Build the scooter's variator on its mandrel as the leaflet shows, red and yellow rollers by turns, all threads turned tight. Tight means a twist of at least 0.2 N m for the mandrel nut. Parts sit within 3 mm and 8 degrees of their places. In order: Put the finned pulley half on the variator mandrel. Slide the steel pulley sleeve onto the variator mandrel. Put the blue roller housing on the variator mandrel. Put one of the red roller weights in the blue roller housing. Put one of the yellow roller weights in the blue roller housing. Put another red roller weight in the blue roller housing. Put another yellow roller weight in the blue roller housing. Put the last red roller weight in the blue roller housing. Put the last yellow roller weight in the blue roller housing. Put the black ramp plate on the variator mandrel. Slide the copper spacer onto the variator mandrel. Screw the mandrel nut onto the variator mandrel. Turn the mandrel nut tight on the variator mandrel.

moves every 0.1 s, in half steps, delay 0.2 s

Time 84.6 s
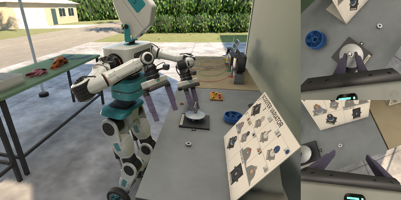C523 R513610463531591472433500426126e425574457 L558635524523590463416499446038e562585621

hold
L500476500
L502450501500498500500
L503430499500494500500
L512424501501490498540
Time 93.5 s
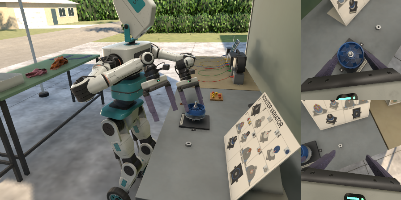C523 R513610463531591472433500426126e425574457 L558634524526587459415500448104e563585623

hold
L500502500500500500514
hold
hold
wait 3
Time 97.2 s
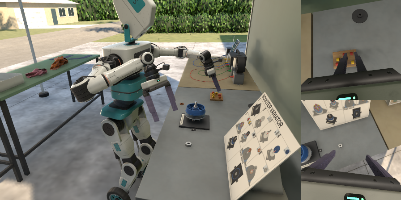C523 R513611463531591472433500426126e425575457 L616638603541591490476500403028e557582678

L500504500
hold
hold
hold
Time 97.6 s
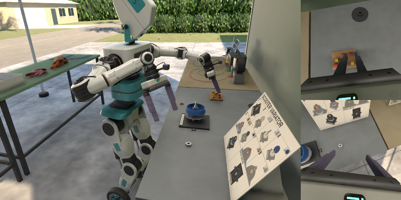C523 R513610463532591472433500426126e425575457 L617640603541591490476500403028e557583678

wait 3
L504518498
L507534497500498500500
L507536497
L504528498
L501522498
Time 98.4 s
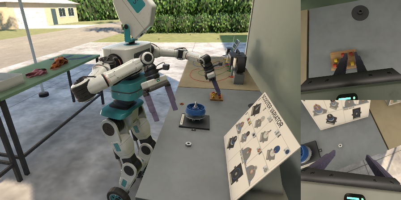C523 R513611463531591472433500426126e425575457 L617644603541591490477500403028e557585677

L503514499500500500472
L503506499
hold
hold
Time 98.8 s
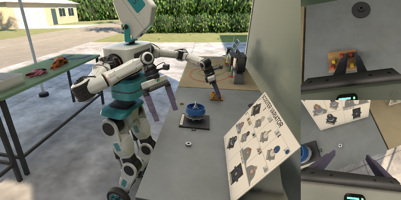C523 R513611463531591472433500426126e425575457 L618649602541591490477500403028e557586676

hold
hold
hold
hold
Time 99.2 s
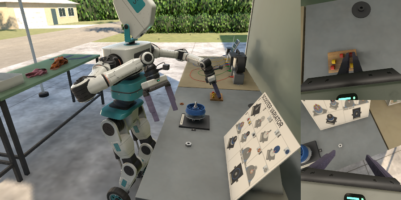C523 R513611463531591472433500426126e425575457 L618649602541591490477500403013e557586676

L500480500503508502500
L498458499508516503500
L491438489511522505500
L481430475514528504500
L470438458516530506500
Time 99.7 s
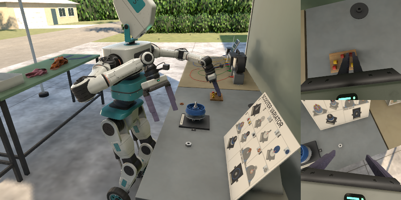C523 R513611463531591472433500426126e425575457 L618645602540591490471503404013e557585676

L457452442514532507500
L452464432514532507500
L449472428514534507500
L448476427512534508500
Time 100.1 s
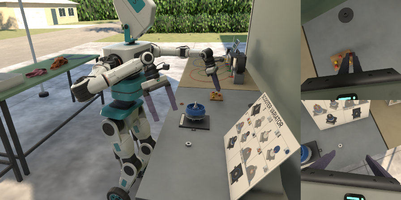C523 R513611463531591472433500426126e425575457 L611631594534594492450511414013e561580668

L448474427512532508500
L448474427512534508500
L448474427510534507500
L447474429509534508500
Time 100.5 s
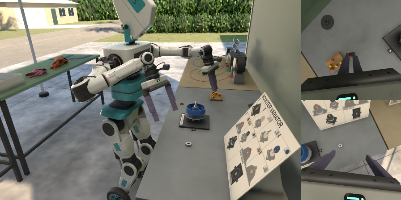C523 R513610463531591472433500426126e425575457 L600625578527596494430515430013e566577653

L447474429509534508500
L448474427509534508500
Re500502500 L448474427507534507500e491460427
L448476427507534507500e487452433
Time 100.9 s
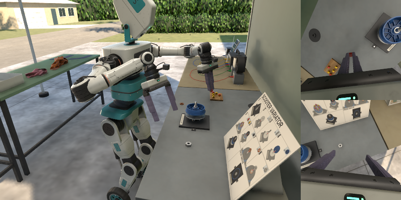C523 R513610463531591472433500426126e425575457 L589620562519598496413515452013e567573637

L449474428504534508500
L448472427504536508500
L448474427504536508500
L448474427504534508500
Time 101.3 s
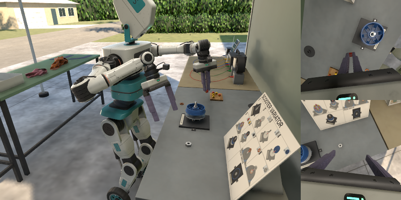C523 R513610463531591472433500426126e425575457 L577614546512599497403511477013e564564621

L447474429504534508500
L448474430504534508500
L452482435502532508500
L460502445501524506500
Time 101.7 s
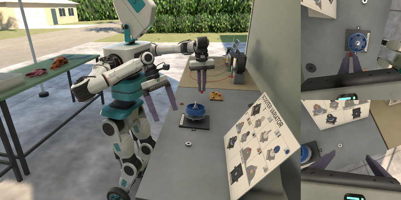C523 R513611463531591472433500426126e425575457 L566608530505600499400505504013e556560603

L471524457499516504500
L483544475499508502500
L495560489
L501564498
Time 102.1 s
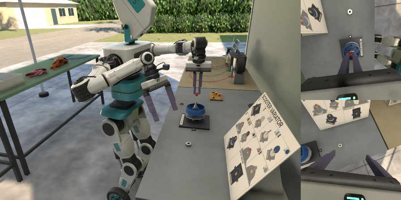C523 R513611463531591472433500426126e425575457 L557608518500600500403500523013e546558590

L500562500
L500552500
L500542500
L500526500
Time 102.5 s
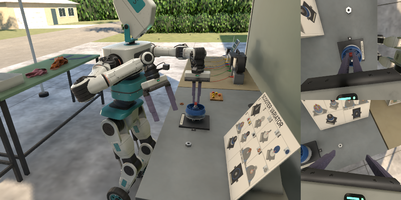C523 R513610463531591472433500426126e425575457 L556622516500600500403500524013e547565590

L500514500
L500506500
hold
hold
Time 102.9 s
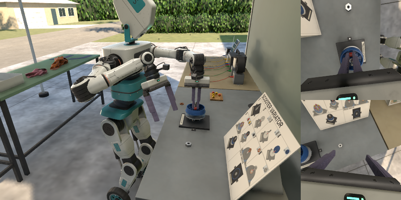C523 R513611463531591472433500426126e425575457 L556628516500600500403500524013e548569591

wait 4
L502506501
L501514503500502500500
L499516502
L500512500
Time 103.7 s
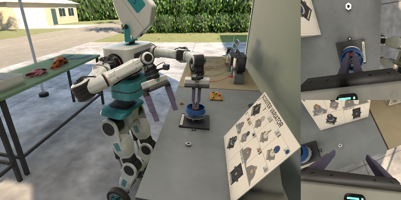C523 R513611463531591472433500426126e425575457 L557629516500600500403500524013e548569591

L500510500
L500510500
hold
hold
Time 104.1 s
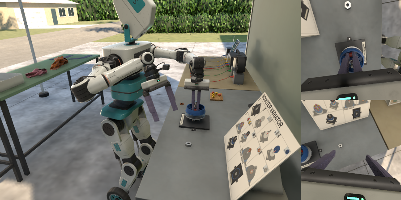C523 R513611463531591472433500426126e425575457 L556632516500600500403500525013e548570591

hold
L500500500500500500510
L500500500500500500503
hold
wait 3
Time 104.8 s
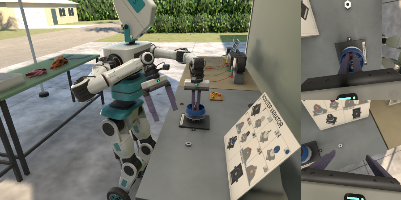C523 R513611463531591472433500426126e425575457 L556632516500600500403500525020e548571591

hold
hold
L500478500500498500500
L502454501499494497500
L502434501499482494500
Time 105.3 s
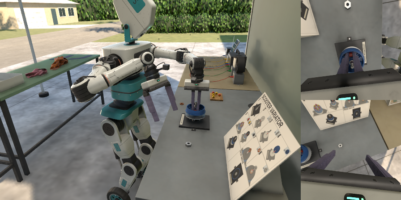C523 R513611463531591472433500426126e425575457 L556632517500600500403500525016e548571591

L504426505497472493512
L516436527496466492500
L529456550497464491500
L539478567496464492500
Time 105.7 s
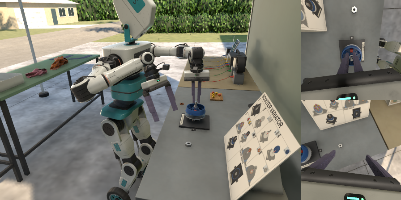C523 R513611463532591472433500426126e425575457 L557618517504600498401505509016e549564592

L542496574496466492500e546510576
L542506578496466492500e542518581
L542506578494464494500
L542504578493464493500
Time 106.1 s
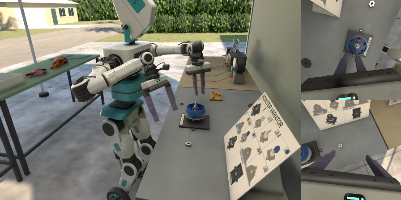C523 R513611463532591472433500426126e425575457 L566614532512599497402511482028e558562606

L542506578493464493500
L540504577493464493500
L540504577493466493500
L542506578492466494500
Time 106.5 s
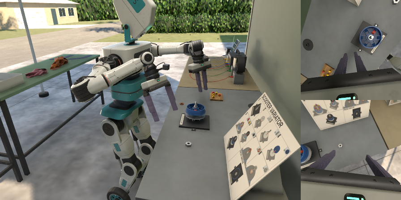C523 R513611463532591472433501426126e425575457 L575615550519598494412515455028e565565624

L542506578490466493500
L543504576490466493500
L541504575490464493500
L542504578488464492500
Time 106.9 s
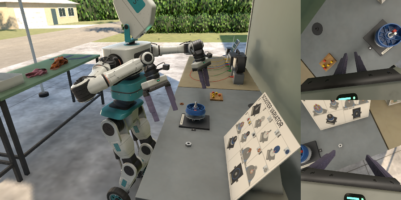C523 R513611463532591472433501426126e425575457 L584616567526596493427515433028e567567643

L542504578487466494500
L542504578487468494500
L540506577487468494500
L541510575484466494500
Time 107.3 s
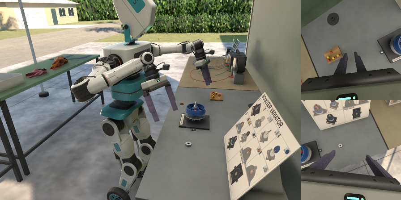C523 R513610463532591472433501426126e425575457 L593617584533594491448510415028e565570660

L541518573484468494500
L537540563489476495500
L531560552492484497500
L521570530
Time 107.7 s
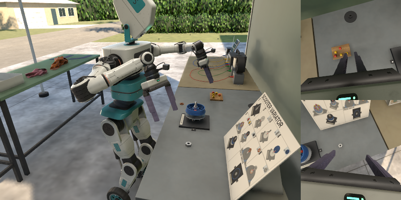C523 R513610463532591472433501426126e425575457 L601620600540591490470502405028e558573677

L511570512
L505558503501498498500
L503544502
L501528498
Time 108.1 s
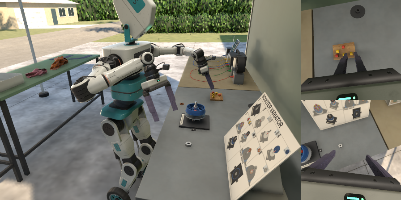C523 R513611463531591472433500426126e425575457 L605635606541591490475500403028e554577684

L501514498
hold
hold
L500500500
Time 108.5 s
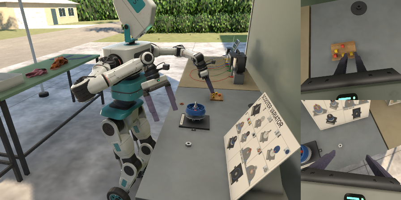C523 R513611463531591472433500426126e425575457 L606640606541591490476500403028e554580684

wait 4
L503518499e501498498
L505534496
L505536496
L506530499
L506520499
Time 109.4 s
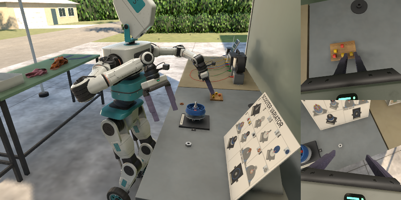C523 R513610463532591472433500426126e425575457 L606644605541591490476500403028e554580683

L503514499500500500472
hold
L501502498
hold
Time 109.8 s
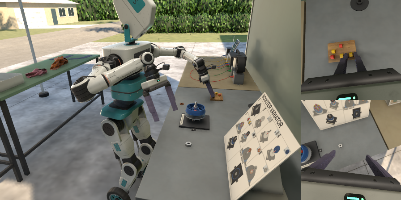C523 R513611463531591472433500426126e425575457 L607649605541591490476500403028e554582682

hold
hold
hold
hold
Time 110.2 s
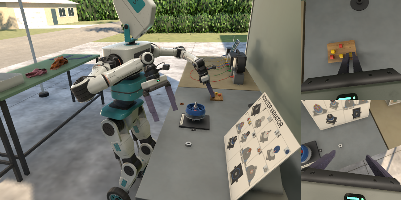C523 R513611463531591472433500426126e425575457 L607649605541591490476500403013e554582682

L497476501501504503500
L495450497504508505500
L491430482506510509500
L479426462508510510500
L467438437508512510500
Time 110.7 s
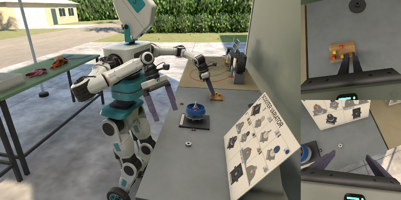C523 R513610463531591472433500426126e425575457 L607642604539592490472501404013e554580682

L458454419509514511500
L454464410509514511500e535482411
L454470407508514510500e529478409
L453472409505514511500
